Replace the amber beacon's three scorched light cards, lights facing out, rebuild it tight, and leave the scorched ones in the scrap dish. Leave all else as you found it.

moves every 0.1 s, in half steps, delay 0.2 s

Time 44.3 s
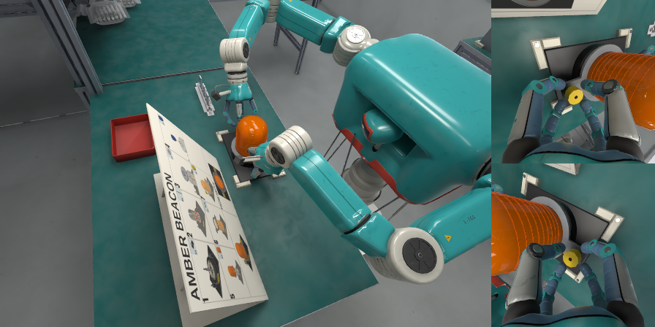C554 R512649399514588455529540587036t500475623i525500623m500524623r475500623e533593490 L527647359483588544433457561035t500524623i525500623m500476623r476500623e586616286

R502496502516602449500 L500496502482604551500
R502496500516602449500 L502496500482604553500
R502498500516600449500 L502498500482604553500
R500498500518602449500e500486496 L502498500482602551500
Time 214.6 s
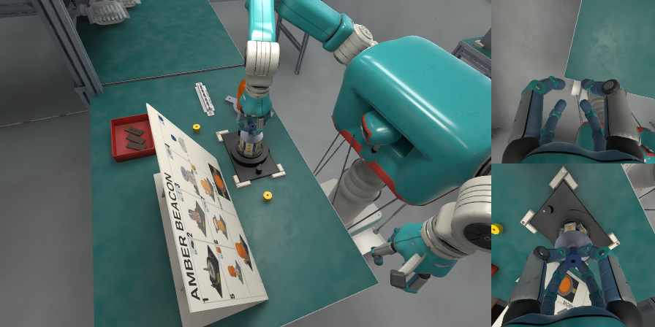C554 R519633379500600500537500407019t500484622i516500622m500517622r484500622e526569450 L582618283500600500402500519036t500525623i525500623m500475623r475500623e641584246

R502498500500476500500t500498500i502500500m500502500r498500500
R502498500500464500500t500497500i503500500m500503500r497500500
R502498500500442500500t500496500i504500500m500504500r496500500
R502498500500420500500t500494500i506500500m500505500r494500500e496508502
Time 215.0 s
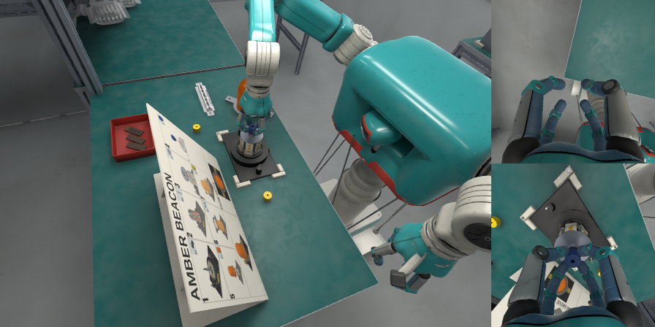C554 R519633379500600500551500414023t500482623i518500623m500518622r482500623e526570450 L582618283500600500402500519036t500525623i525500623m500475623r475500623e641584246

R502496502500402500500m500505500
R502496502500394500500
R500498502500390500500
R500498500500390500500m500501500
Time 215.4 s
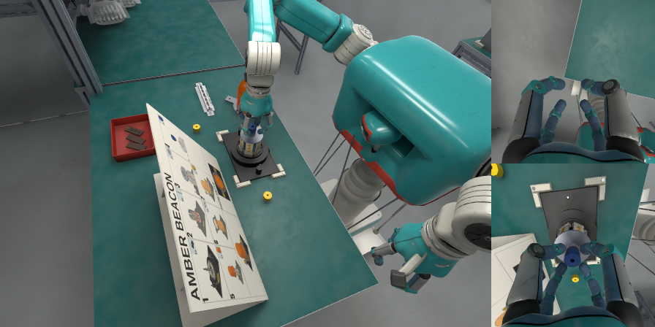C554 R519633379500600500594500466034t500476623i523500623m500523622r476500623e525573451 L582618283500600500402500519036t500525623i525500623m500475623r475500623e641583246

R500496500500390500500m500501500e496510500
R502496500500388500500m500501500
R502496502500388500500m500500501
R502498502500390500500
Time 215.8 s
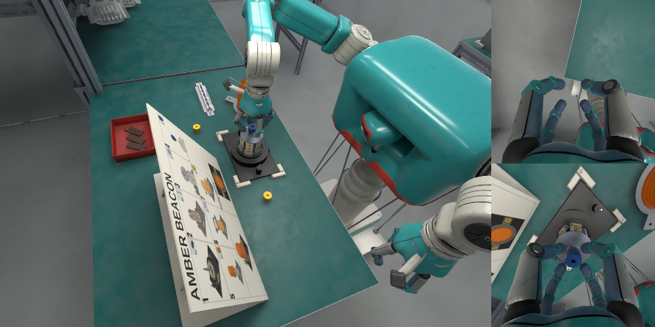C554 R519633379500600500589500546036t500476623i524500623m500525622r476500623e524576451 L582618283500600500402500519036t500525623i525500623m500475623r475500623e641583246

R500498500500390500500
R502498500500388500500
R502498500500388500500e498508500
R502498502500388500500
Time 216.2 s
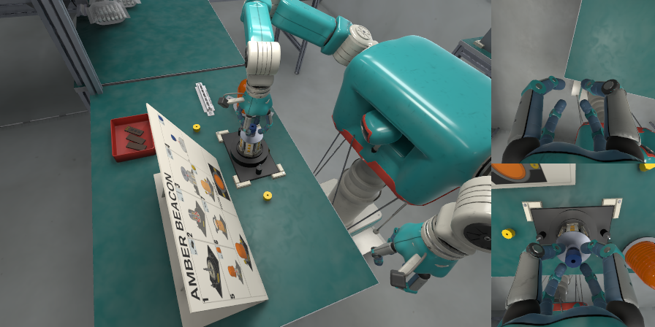C554 R519633379500600500528500596036t500476623i524500623m500525623r476500623e522580451 L582618283500600500402500519036t500525623i525500623m500475623r475500623e641583246

R502496502502390500500
R500496502502390500500
R500496500500388500500
R502498500500388498500
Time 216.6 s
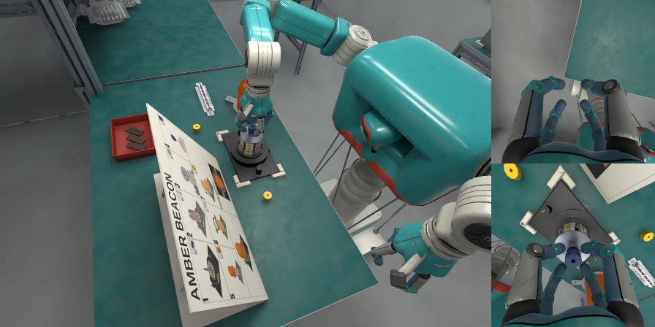C554 R519633379500600500448500586035t500476623i524500623m500524623r476500623e522582451 L582618283500600500402500519036t500525623i525500623m500475623r475500623e641584246

R502498500500390500500
R502498500500388500500e498508500
R502498502500388500500
R502496502500390500500
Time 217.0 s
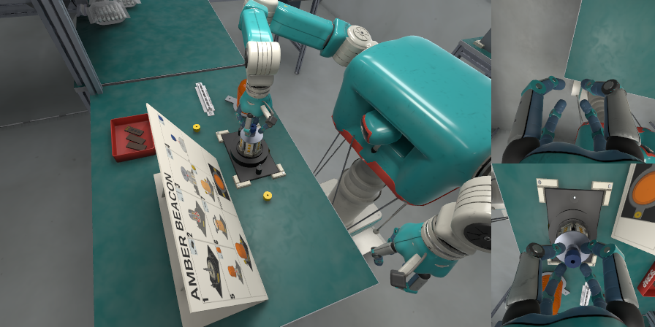C554 R519633379500600500402500520035t500476623i524500623m500524623r476500623e521585451 L582618283500600500402500519036t500525623i525500623m500475623r475500623e641584246

R500498500502390500500
R500498500502388500500
R502498500500388500500e498510498
R502496502500390500500
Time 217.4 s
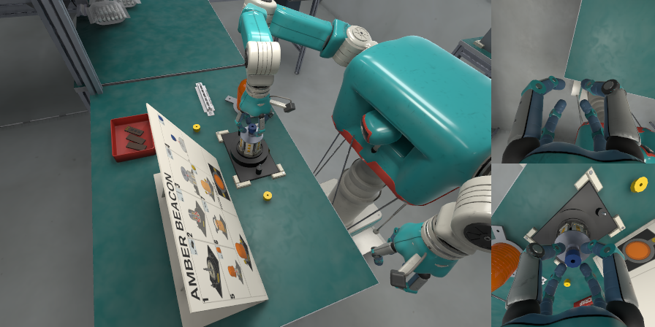C554 R519633379500600500419500442035t500476623i524500623m500524623r476500623e520588451 L582618283500600500402500519036t500525623i525500623m500475623r475500623e641584246

R502496502500406500500
R502498500502426500500
R502498500500458500500
R502496500500484500500
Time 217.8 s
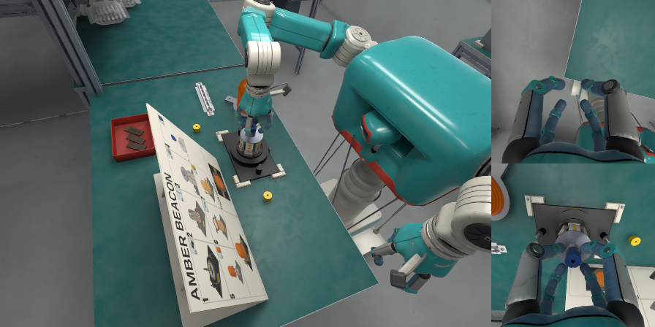C554 R519633379500600500475500403035t500476623i524500623m500524623r476500623e520590450 L582618283500600500402500519036t500525623i525500623m500475623r475500623e641584246

hold
hold
R500498502500506500500t500503500i498500500m500496499r503500500
R500498502500514500500t500504500i496500500m500495499r504500500
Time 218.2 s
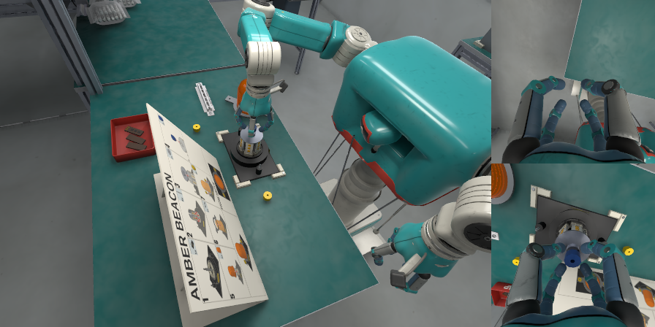C554 R519633379500600500482500402035t500476623i524500623m500524623r476500623e520590450 L582618283500600500402500519036t500525623i525500623m500475623r475500623e641584246

R502498502500520500500m500495500
R502496500500528500500t500504500i496500500m500496500r504500500
R502496500500544500500t500504500i496500500m500496500r504500500
R502498500500562500500t500504500i496500500m500496500r504500500e502490502
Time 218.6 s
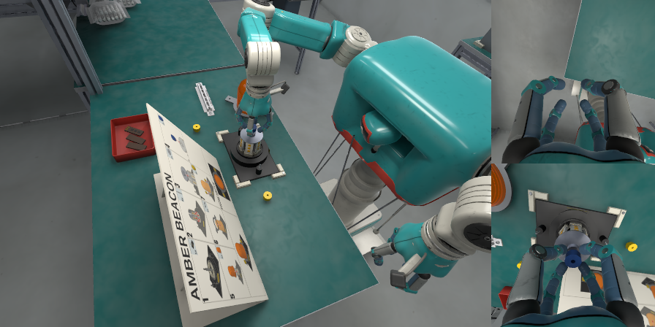C554 R519633379500600500468500405027t500480623i520500623m500520623r479500623e520590450 L582618283500600500402500519036t500525623i525500623m500475623r475500623e641584246

R502498500500584502500t500500501i500500501m500499500r501500500
R502496500498602502500t500503499i495500498m500495498r505500498
R502498502498612500500t500507496i491500495m500490495r510500495
R502498502500614500500t500506496i492500496m500492496r508500496e504484502
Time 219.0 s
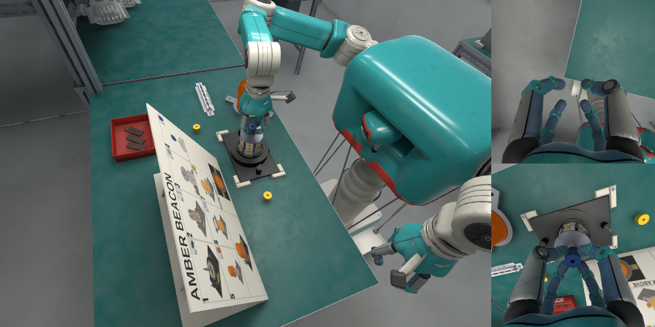C554 R519633379500600500420500440022t500482624i518500623m500517623r482500623e520588451 L582618283500600500402500519036t500525623i525500623m500475623r475500623e641583246

R502496500500614500500t500505497i494500497r507500497
R502494500500614500500t500503499i496500499m500494498r505500498
R502496502498614500500m500495498
R502496500498614502500
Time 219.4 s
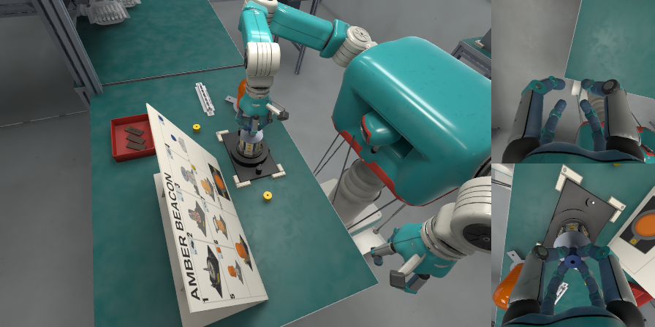C554 R519633379501600500402500519020t500483622i517500622m500516622r483500622e521585451 L582618283500600500402500519036t500525623i525500623m500475623r475500623e640584246

R502496500500616502500t500504498
R502496500500614500500e504484500
R502496500498614500500
R502496500498614502500i495500498m500493497
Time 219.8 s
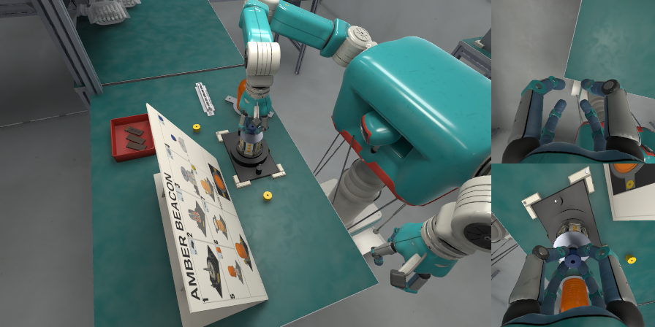C554 R519633379500600500449500586021t500483622i517500622m500517623r483500622e521582451 L582618283500600500402500519036t500525623i525500623m500475623r475500623e641584246

R502496500500614500500t500504498r506500497
R502496500500614500500e506480498
R502496500500616502500t500505498i494500497
R502496500500616502500m500492496r507500497
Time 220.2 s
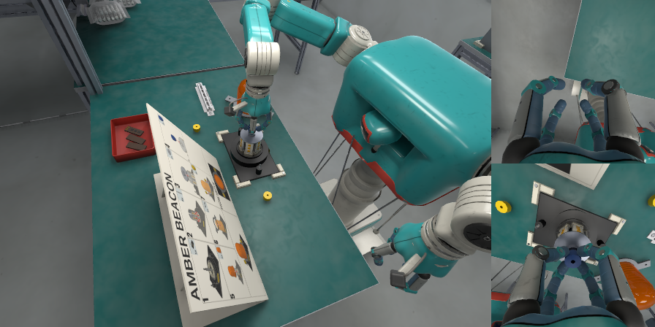C554 R519633379500600500531500595020t500483622i517500622m500517623r483500622e522579451 L582618283500600500402500519036t500525623i525500623m500475623r475500623e641583246

R502496500498616500500
R502496500498614500500t500504498i495500498m500493497r506500498
R502496500500614500500i496500498m500494497r505500498
R502496500500616500500i495500498m500493497e508478496
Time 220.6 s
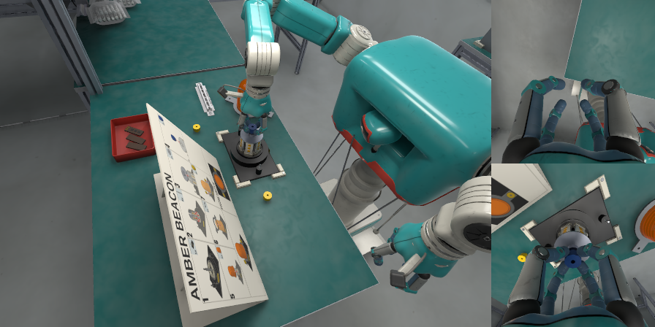C554 R519633379500600500592500540020t500483622i517500622m500516622r483500622e523576451 L582618283500600500402500519036t500525623i525500623m500475623r475500623e641583246

R502496500500616502500i496500498m500494498
R502496500500614502500
R502496500500614500500
R502496500500610500500
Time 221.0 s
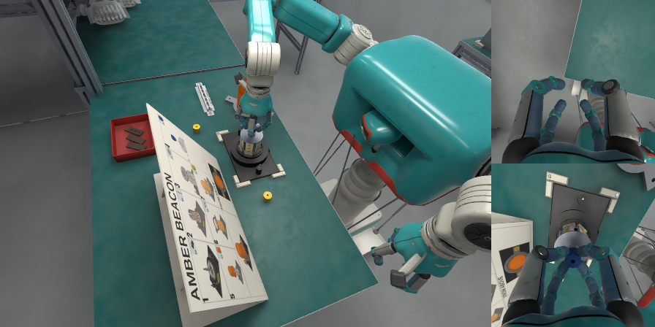C554 R519633379500600500590500457020t500483622i517500622m500516623r483500622e525572451 L582618283500600500402500519036t500525623i525500623m500475623r475500623e641583246

R502496500500596500500
R502496500500574500500
R502496502500540500500
R502496500500514500500
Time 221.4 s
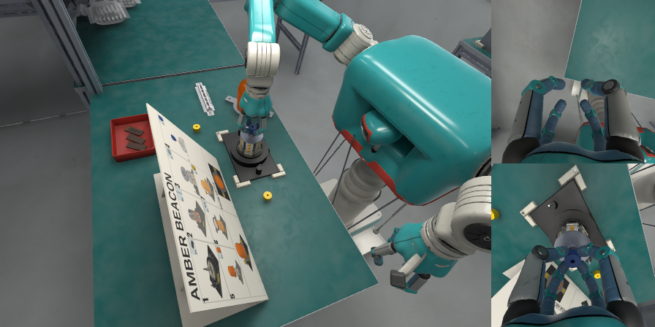C554 R519633379500600500542500409020t500483622i517500622m500516623r483500622e526570450 L582618283500600500402500519036t500525623i525500623m500475623r475500623e641583246

hold
hold
R502496502500494502500t500503499i497499499m500496498r503499499
R502496502500486502500t500501500i499500500m500499500r501500500
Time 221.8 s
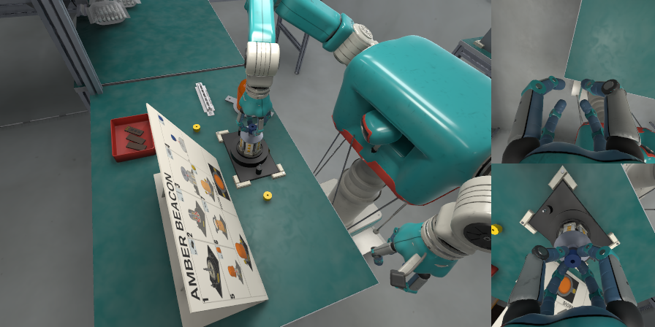C554 R519633379501600500536500407020t500483622i517500622m500516623r483500622e526569450 L582618283500600500402500519036t500525623i525500623m500475623r475500623e641583246

R502496500500476500500t500499500i501500500m500501500r499500500
R502496500500464500500t500498500i502500500m500502500r498500500
R502498502500440500500t500496500i504500500m500503500r497500500e498504500
R500498502500416500500t500496500i505500500m500505500r495500500
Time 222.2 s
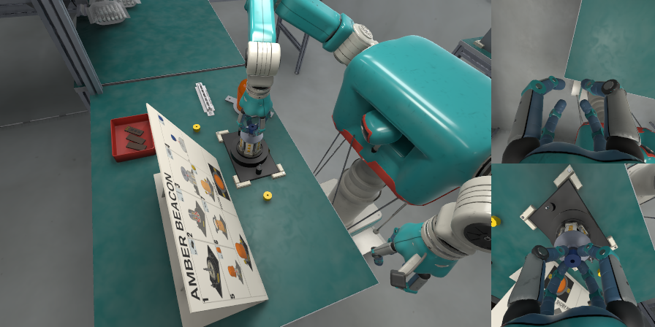C554 R519633379500600500552500415023t500481623i518500622m500517623r482500623e526570450 L582618283500600500402500519036t500525623i525500623m500475623r475500623e641583246

R500498500500402500500t500496500m500506500
R500498500500394500500i503500500r496500500
R502496502500388500500t500498500i502500500
R502496502500388500500m500502500
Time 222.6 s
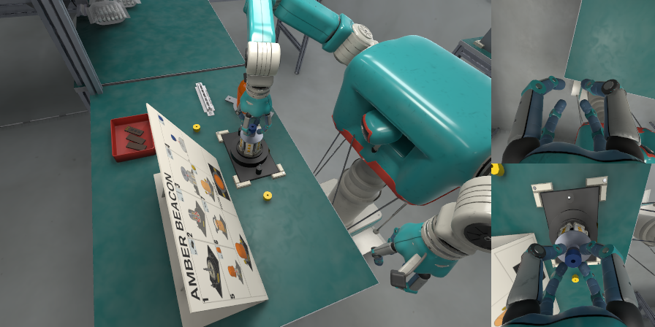C554 R519633379500600500594500467033t500477623i523500622m500523623r477500623e524573451 L582618283500600500402500519036t500525623i525500623m500475623r475500623e641583246

R502498502502388500500i502500500e496512500
R502498500502390500500
R502496500500388500500i501500500
R502496500500388500500i500500501
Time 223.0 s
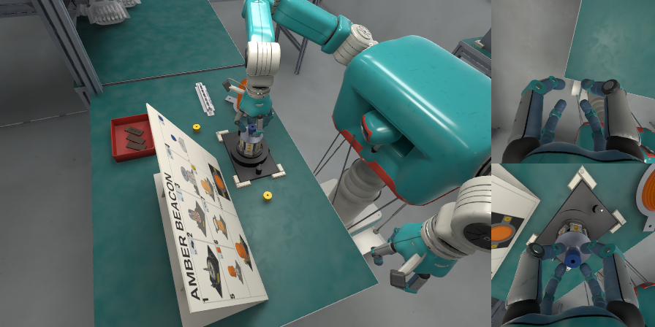C554 R519633379500600500588500547035t500476623i524500622m500524623r476500623e523576451 L582618283500600500402500519036t500525623i525500623m500475623r475500623e641584246

R502498502500388500500
R502498500500390500500e496512500
R500498500500390500500
R500496500500388500500
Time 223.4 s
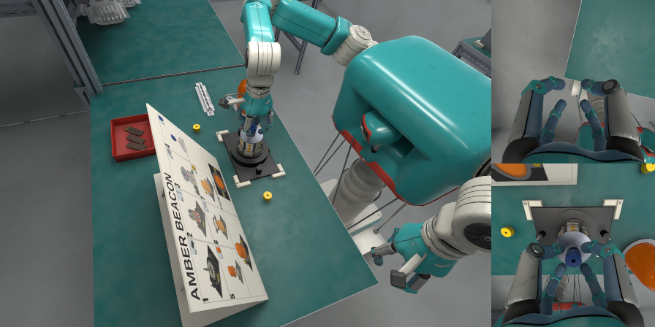C554 R519633379500600500526500597036t500476623i525500623m500525623r476500623e522580451 L582618283500600500402500519036t500525623i525500623m500475623r475500623e641583246

R502498502502388500500
R502498502502390500500
R502498502500390500500e498508500
R500496500500390498500
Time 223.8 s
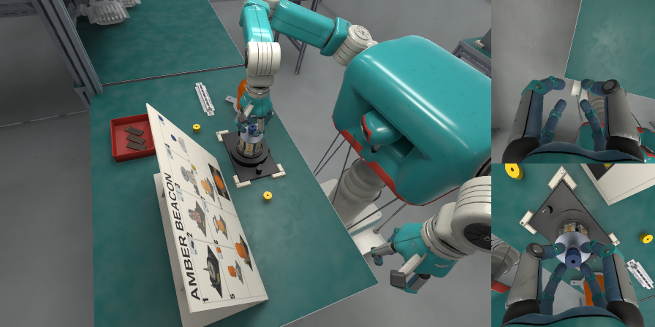C554 R519633379500600500446500584036t500476623i524500623m500525623r476500623e521583451 L582618283500600500402500519036t500525623i525500623m500475623r475500623e641583246

R502496500500388498500
R502498500500388500500
R502498502500388500500
R502496502500388500500
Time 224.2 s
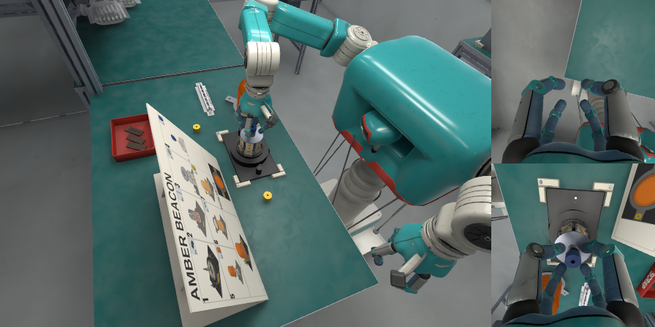C554 R519633379500600500402500518036t500476623i524500623m500525623r476500623e521585451 L582618283500600500402500519036t500525623i525500623m500475623r475500623e641583246

R500496500500388500500e498508498
R502498500502388500500
R502498500500390500500
R502498500500392500500
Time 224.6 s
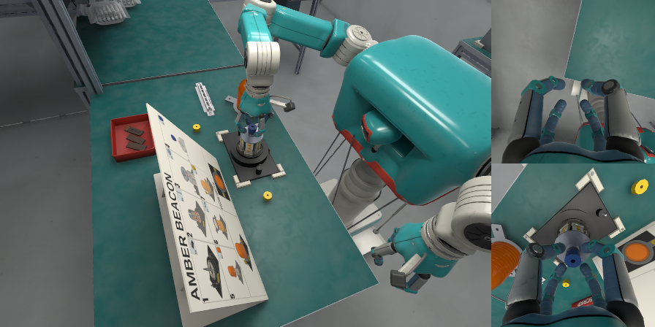C554 R519633379500600500420500440036t500476623i524500623m500525623r476500623e520588451 L582618283500600500402500519036t500525623i525500623m500475623r475500623e641583246

R500496502500406500500
R502496502500428500500
R502498500500460500500
R502498500
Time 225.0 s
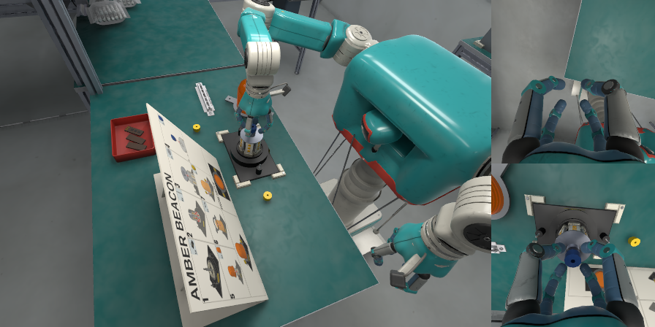C554 R519633379500600500476500403036t500476623i524500623m500525623r476500623e520590451 L582618283500600500402500519036t500525623i525500623m500475623r475500623e641583246

hold
hold
R502496502500506500500t500504500i495500499m500496500r504500500
R502496502500512500500i495500499e500492500
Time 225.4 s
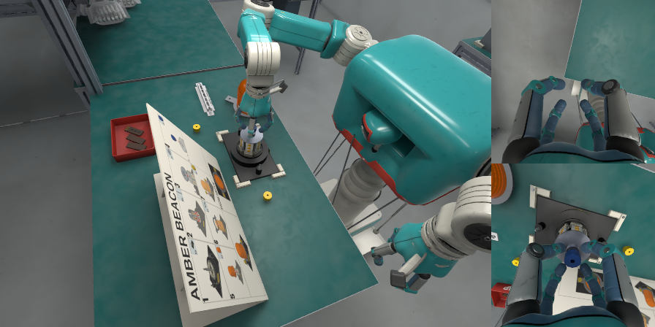C554 R519633379500600500481500402036t500476623i524500623m500525623r476500623e520591450 L582618283500600500402500519036t500525623i525500623m500475623r475500623e641583246

R502498500500520502500t500504500i495500500m500496500
R500498500500528502500t500504500i496500500m500496500r504500500
R500496500500542500500t500504500i496500500m500496500r504500500
R502496502500560500500t500504500i496500500m500496500r504500500
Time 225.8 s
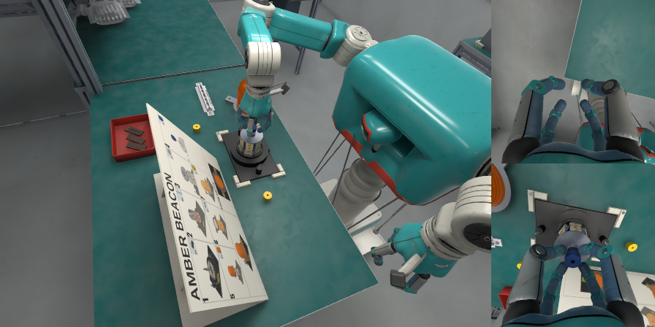C554 R519633379500600500468500405027t500480623i519500623m500520623r480500623e520589451 L582618283500600500402500519036t500525623i525500623m500475623r475500623e641583246

R502498500500584500500t500501499i497500499m500498499r502500499
R502498500498604500500t500504498i492500497m500493497r506500497
R502498500498614500500t500505497i492500496m500492496r508500496e504482504
R502496502500614500500m500494497r507500497
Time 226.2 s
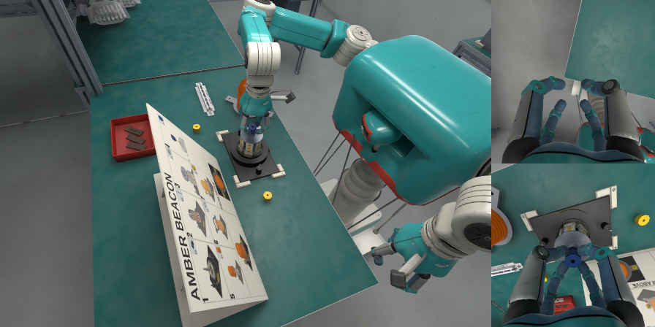C554 R519633379500600500421500439022t500482623i517500623m500518622r482500623e520588451 L582618283500600500402500519036t500525623i525500623m500475623r475500623e641583246

R502496500500614500500
R502496500500616502500m500494497r507500497
R502496502500616502500
R502496500498614500500t500505498i492500496m500493497r508500497
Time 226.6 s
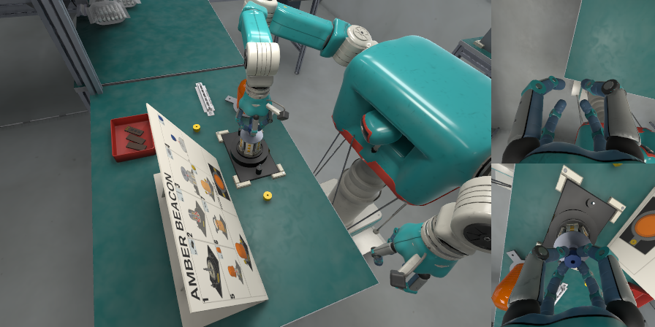C554 R519633379500600500402500519021t500483622i517500622m500517622r483500622e521585451 L582618283500600500402500519036t500525623i525500623m500475623r475500623e641583246

R502496500498614500500
R502496502500616500500e504484502
R502496500500614502500
R502496500500614502500
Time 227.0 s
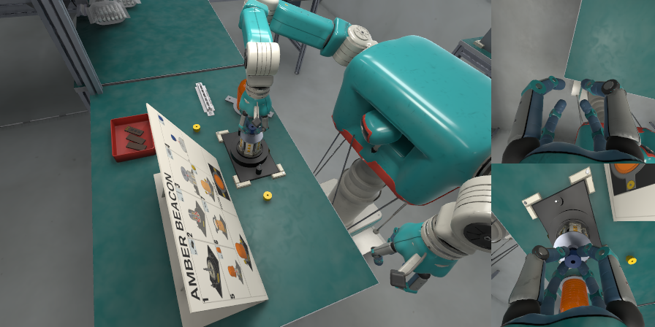C554 R519633379501600500450500586021t500483622i517500622m500517622r483500622e521583451 L582618283500600500402500519036t500525623i525500623m500475623r475500623e641583246

R502496500500614500500
R502496500498614500500e506482502
R502496500498616502500
R502496500500616502500
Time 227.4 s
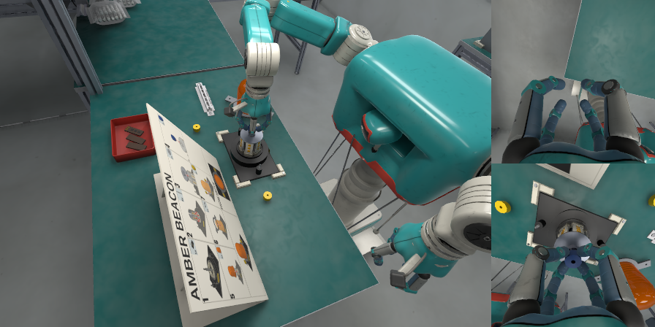C554 R519633379500600500531500595020t500483622i517500622m500517622r483500622e522580451 L582618283500600500402500519036t500525623i525500623m500475623r475500623e641583246

R502496500500614500500
R502496500500614500500
R502496500500614500500e506482498
R502496500500616500500
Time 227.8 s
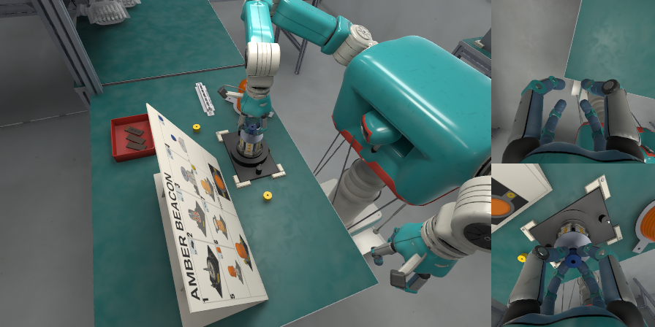C554 R519633379500600500592500540021t500483622i517500622m500517622r483500622e523577451 L582618283500600500402500519036t500525623i525500623m500475623r475500623e641583246

R502496500500616502500
R502496500500614502500
R502496500500614500500e510476498
R502496500498612500500
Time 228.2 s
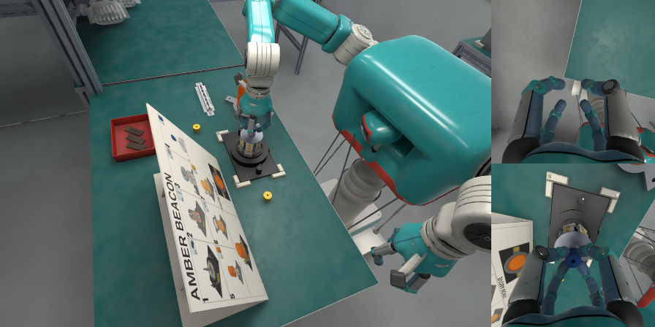C554 R519634379500600500591500458020t500483622i517500622m500517622r483500622e524573451 L582618283500600500402500519036t500525623i525500623m500475623r475500623e641583246

R502496500500596500500
R502496500500572500500
R502496500500540500500
R502496500500516500500
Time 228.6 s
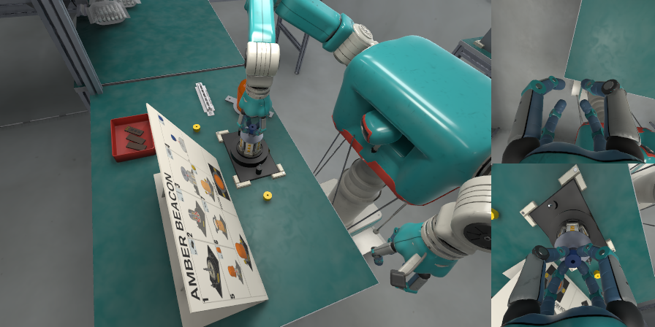C554 R519634379500600500543500410020t500483622i517500622m500517622r483500622e526569450 L582618283500600500402500519036t500525623i525500623m500475623r475500623e641583246

hold
hold
R502496500500492500500t500504498i493500497m500495498r506500497
R502496500500486500500t500501499i498500499m500498499r502500499
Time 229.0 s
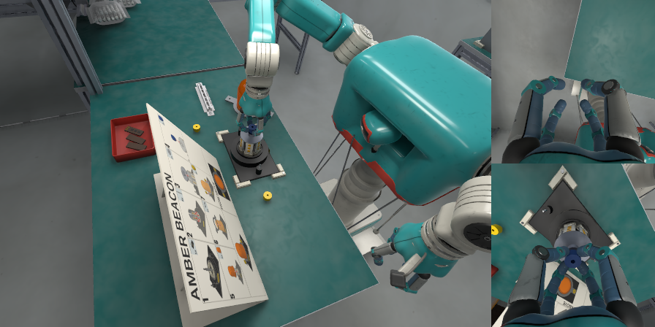C554 R519634379500600500536500407020t500483622i517500622m500517622r483500622e526569450 L582618283500600500402500519036t500525623i525500623m500475623r475500623e641583246

R502496500500476500500t500499500i501500500m500501500r499500500
R502496500500464500500t500498500i502500500m500502500r498500500
R502496502500440500500t500497500i503500500m500504500r496500500
R502498502500418500500t500496500i504500500m500505500r495500500
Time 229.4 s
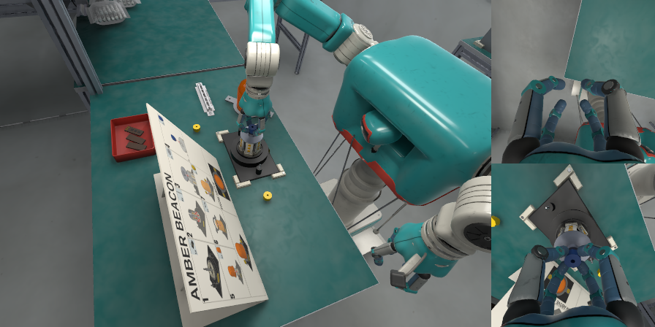C554 R519633379500600500552500415023t500481623i518500623m500518622r482500622e526570450 L582618283500600500402500519036t500525623i525500623m500475623r475500623e641583246

R502498502500400500500t500496500i505500500
R500498502500392500500m500504501r496500501
R500496500500390500500t500498501
R502496500500388500500i502500501m500502501e496510498
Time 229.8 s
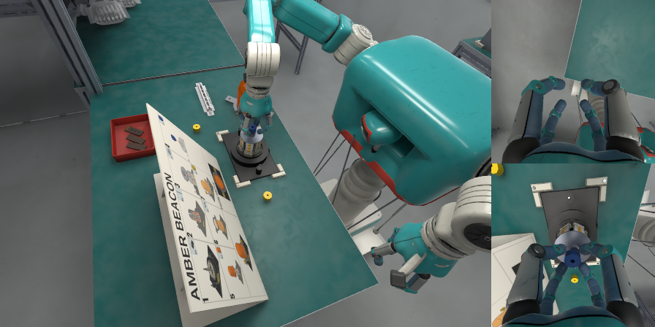C554 R519633379500600500595500468032t500477623i523500623m500522622r477500622e524574451 L582618283500600500402500519036t500525623i525500623m500475623r475500623e641583246

R502498500500388500500
R502498502500390500500t500499500r499500500
R502498502500388500500m500501500
R502498500500388500500
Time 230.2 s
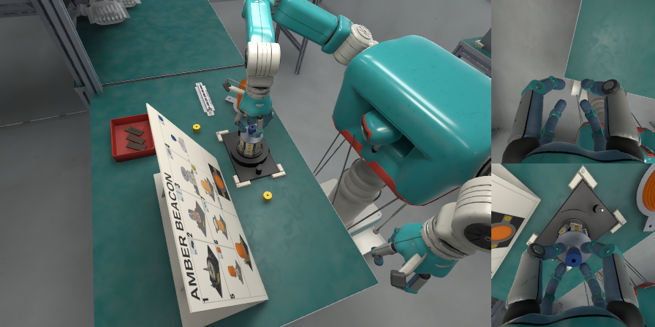C554 R519633379500600500588500547035t500476623i525500623m500524623r476500623e523577451 L582618283500600500402500519036t500525623i525500623m500475623r475500623e641583246

R502496500500388500500
R500496502500388500500e498508502
R500498502500390500500
R502496500500390500500
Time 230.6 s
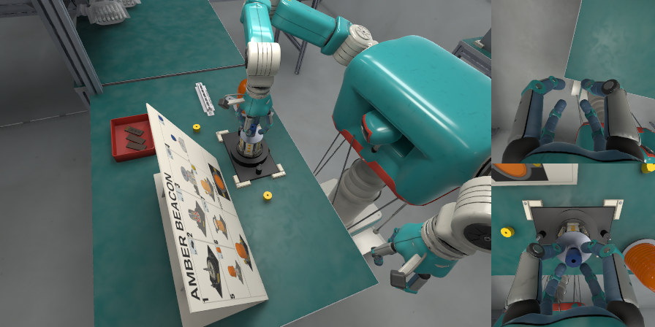C554 R519633379500600500525500597036t500475623i525500623m500525623r475500623e522580451 L582618283500600500402500519036t500525623i525500623m500475623r475500623e641583246

R502498500500390500500
R502498500500388500500
R502498502502388500500
R502496502502388500500e498506498
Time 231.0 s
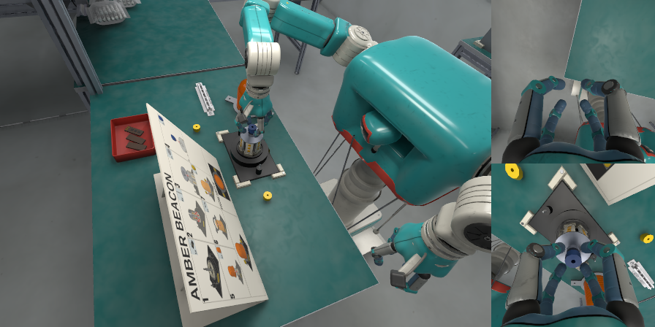C554 R519634379500600500446500584036t500475623i525500623m500525623r475500623e521583451 L582618283500600500402500519036t500525623i525500623m500475623r475500623e641584246

R500496500500390500500
R500496500500390500500
R502498502500388500500
R502498500500388500500
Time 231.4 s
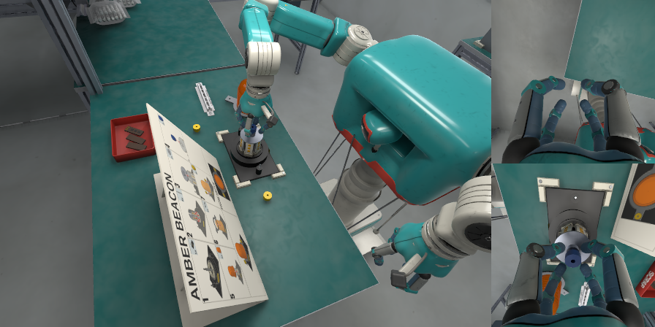C554 R519633379500600500402500518036t500475623i525500623m500525623r475500623e521585451 L582618283500600500402500519036t500525623i525500623m500475623r475500623e641583246

R502498500502388500500
R502498500502388500500
R502496500500390498500e498508500
R500496502500394500500
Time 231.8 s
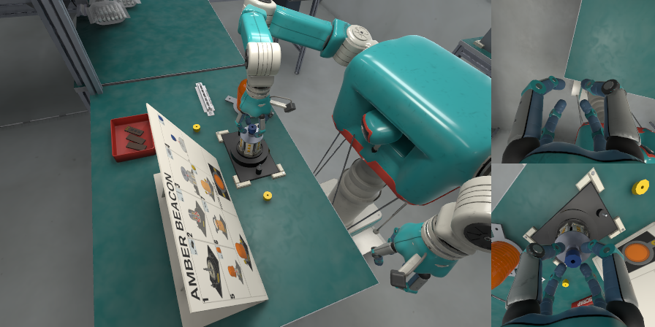C554 R519633379500600500420500439036t500475623i525500623m500525623r475500623e520589451 L582618283500600500402500519036t500525623i525500623m500475623r475500623e641583246

R500498502500408500500
R502498500502428500500
R502496500500460500500
R502496502500486500500
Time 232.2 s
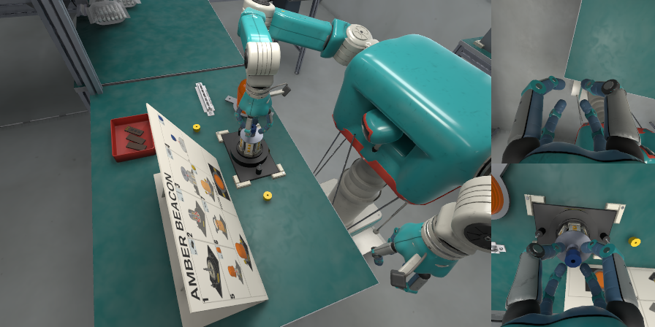C554 R519633379500600500476500403036t500475623i525500623m500525623r475500623e520590450 L582618283500600500402500519036t500525623i525500623m500475623r475500623e641583246

R502498502
hold
Rt500505500i495500500m500496500r504500500
R502496500500506500500i494500500r505500500
